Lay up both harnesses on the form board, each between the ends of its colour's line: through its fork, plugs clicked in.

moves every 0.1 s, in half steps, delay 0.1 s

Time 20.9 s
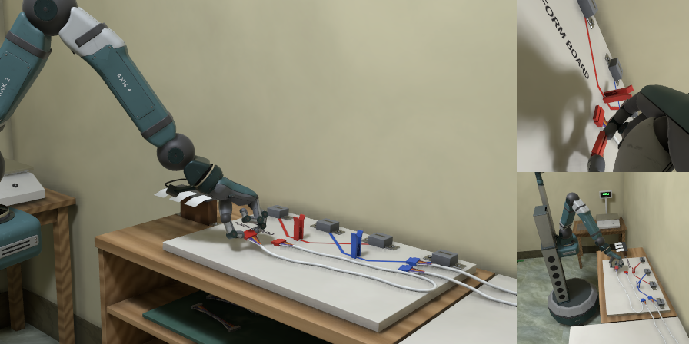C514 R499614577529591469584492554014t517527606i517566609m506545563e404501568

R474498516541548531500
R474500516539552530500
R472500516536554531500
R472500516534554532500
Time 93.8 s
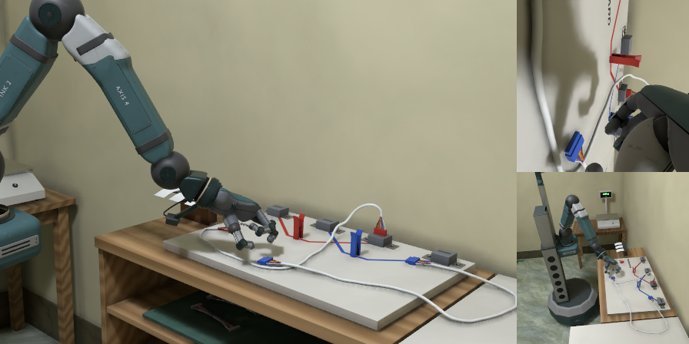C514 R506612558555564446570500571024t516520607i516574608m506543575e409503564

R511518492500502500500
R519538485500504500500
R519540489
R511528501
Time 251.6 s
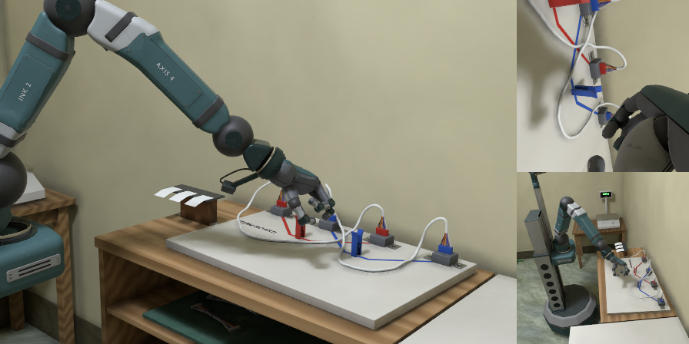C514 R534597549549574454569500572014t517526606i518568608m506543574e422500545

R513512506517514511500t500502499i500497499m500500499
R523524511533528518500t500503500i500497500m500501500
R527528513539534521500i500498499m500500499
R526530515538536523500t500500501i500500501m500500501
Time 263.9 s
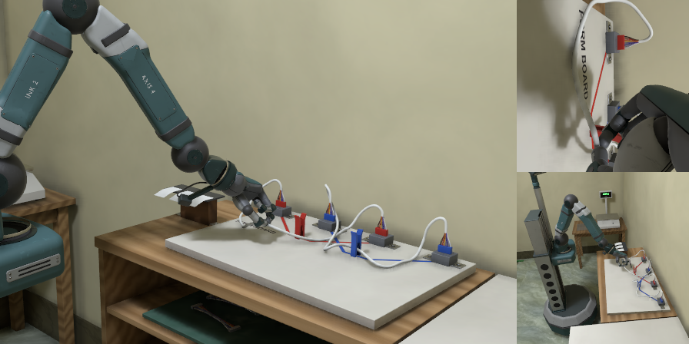C514 R511609587558576470547498588000t518537607i519552609m507544564e418500555

R540472528518522527500m500500502
R551488538519524529500m500500502
R559500544520528532500
R555502542517526528500
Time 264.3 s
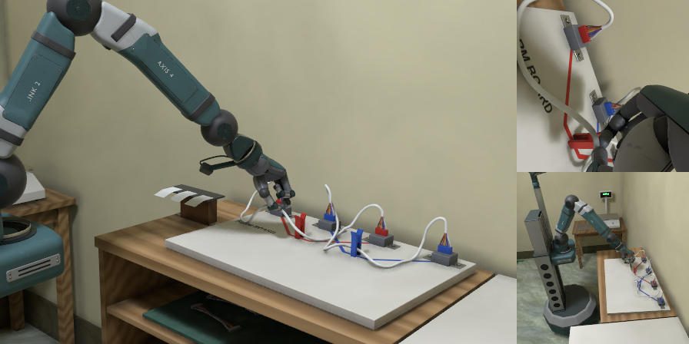C514 R519604593536590474562498579000t518537607i519552609m507544566e420500556

R533502527512516517500
R510500512505506504500
hold
R500500500
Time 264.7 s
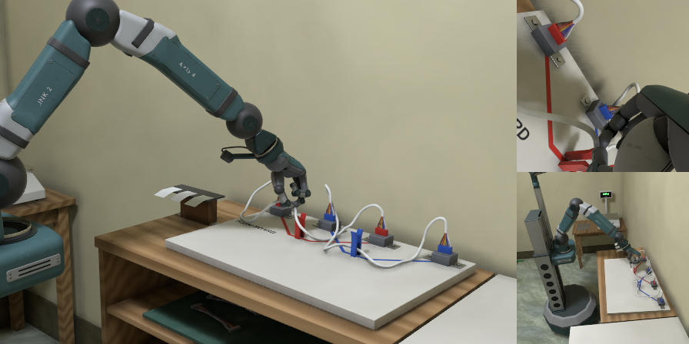C514 R525605598523595477570500571000t518537607i519552609m507544567e427505559

hold
hold
R501496512493488492500
R503496521487476485500
R506500525485472480500
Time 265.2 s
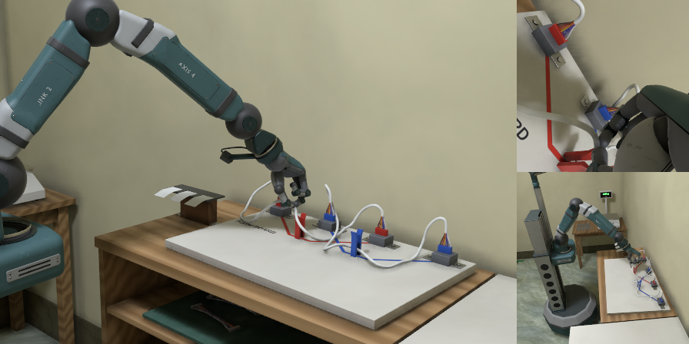C514 R525605599526594476567500574000t518537607i519552609m507544567e427505560

R507504523485474480500
R504504515490482488500
hold
hold
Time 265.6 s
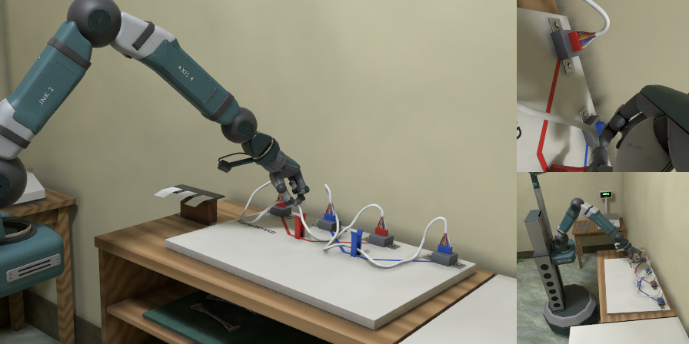C514 R527605603541587474554500584000t518537607i519552609m507544567e427506561

hold
R498512495
R496524489500502500500
R495528487
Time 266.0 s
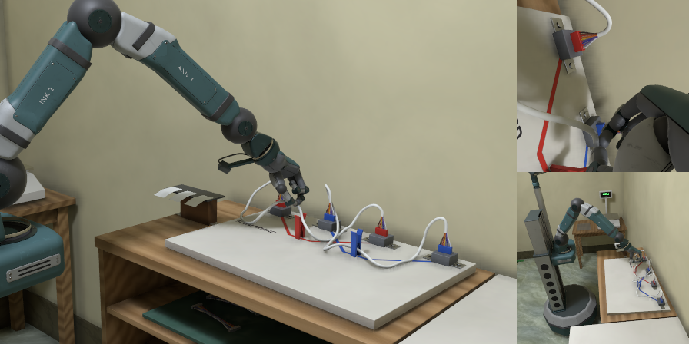C514 R526606603542587473553500585000t518537607i519552609m507544567e427506561

R496528485500502500500
R496528485500502500500
R498530486500502500500
R499532488500502500500
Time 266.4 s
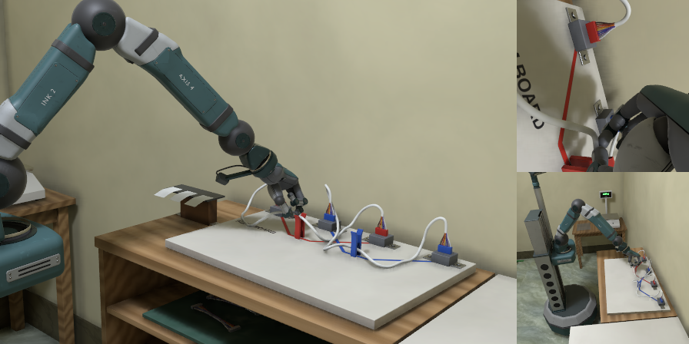C514 R526611600542587473554500584000t517537607i519552609m507544567e429507561

R500532491
R498530495
R499530497
R499518497
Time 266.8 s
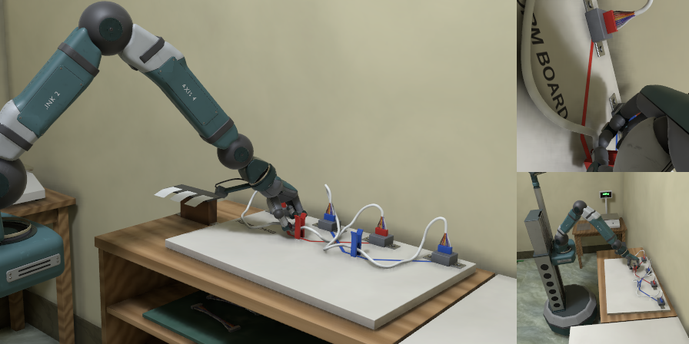C514 R525618598542587472555500584000t517537607i519552609m507544567e432509562

hold
R498502499
hold
R500502500
Rt501500499i500501498m500499502
Rt500494500i499509499m500499505
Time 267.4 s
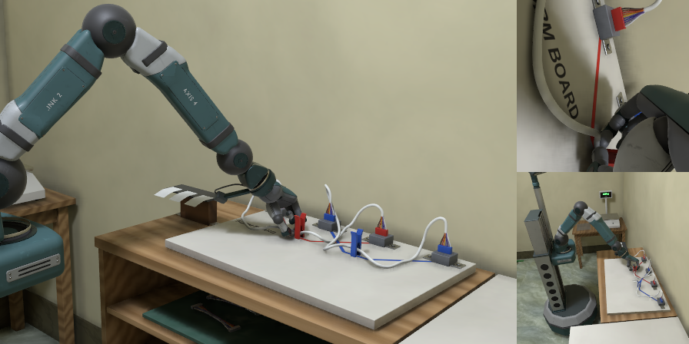C514 R525621598542586472555500584000t517537607i519552609m507544567e433510563

Rt500490500i498514499m500499507
Rt500489502i498513501
Rt500493501
Rt500497500
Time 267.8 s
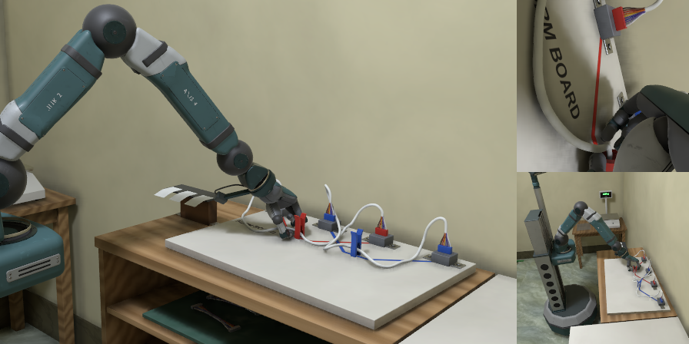C514 R525621598542587472555500584010t517529607i518565608m507543573e433510563

Rt500499499i500501500
R499498502
R496482505
R489462508500498500500
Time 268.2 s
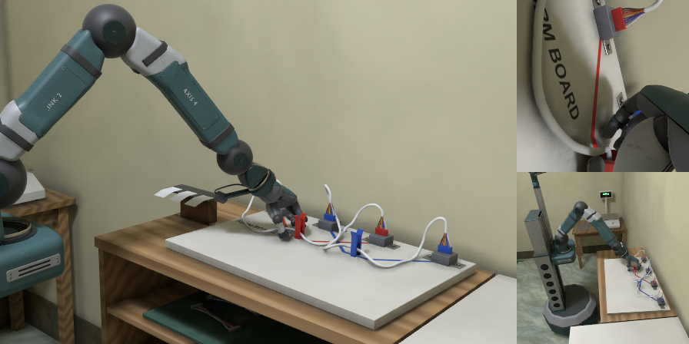C514 R525620598542587472555500584015t517526606i517568608m507543574e433510563

R482444509
R479432507500498500500t499494500i499506499
R471426504502498501500t498486506i498514505
R463426498504500502500
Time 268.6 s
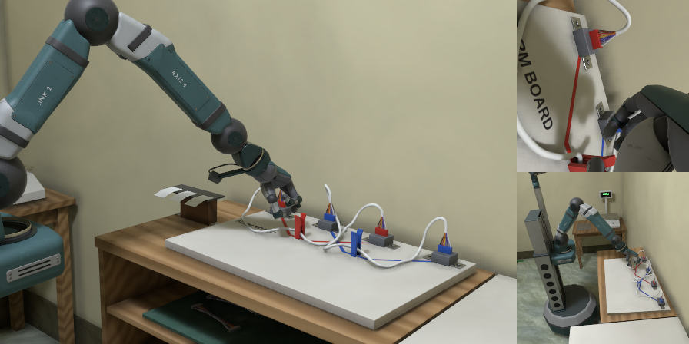C514 R521608600542587473553500584020t517523607i517571608m507543574e426505560

R452428488507506503500
R441432480511510505500t499497501
R433434474513514506500
R432436471514516509500
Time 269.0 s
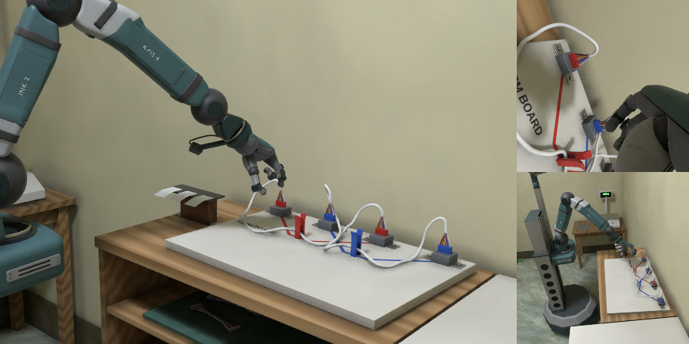C514 R511594598540589476557497582035t515512612i515581613m507543574e411497554

R430436470514516509500
R430436470514514509500
R430436470512514508500
R435440473512514508500
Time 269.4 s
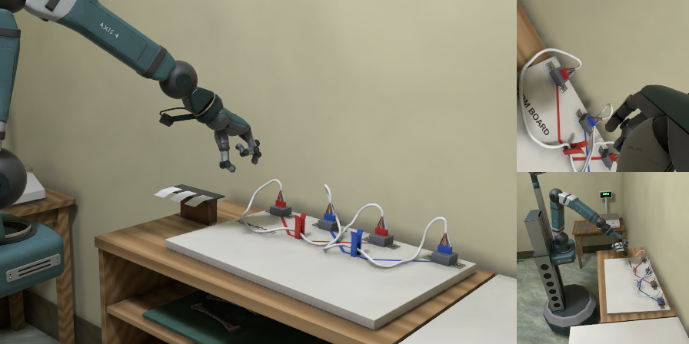C514 R494579591532593482567491574036t515512612i515582613m507543574e392491545

R460462483509510504500
hold
hold
hold
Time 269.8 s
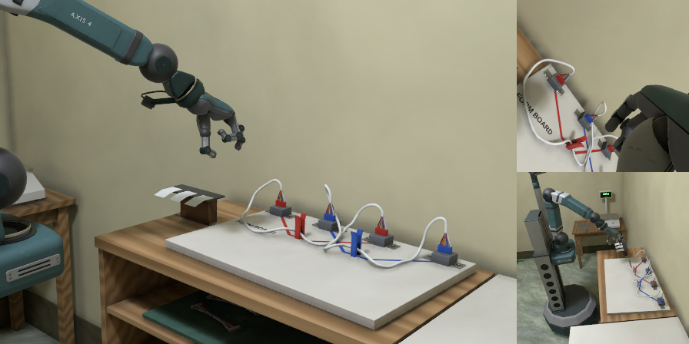C514 R487572589529595485571489570036t515512612i515582613m507543574e379491540

hold
hold
hold
hold
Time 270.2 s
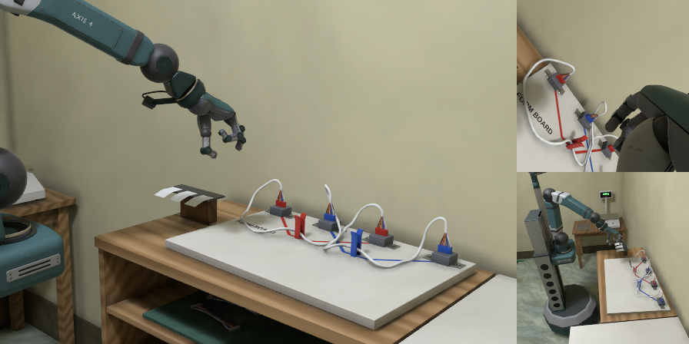C514 R487572589529595485571490570036t515512612i515582613m507543574e379491540

hold
hold
hold
hold
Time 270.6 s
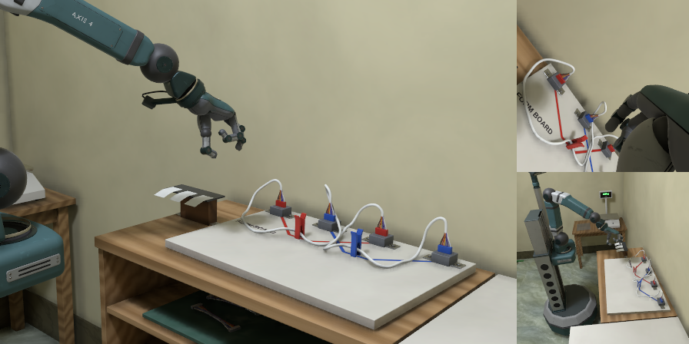C514 R487572589529595485571490570036t515512612i515582613m507543574e380491540

done
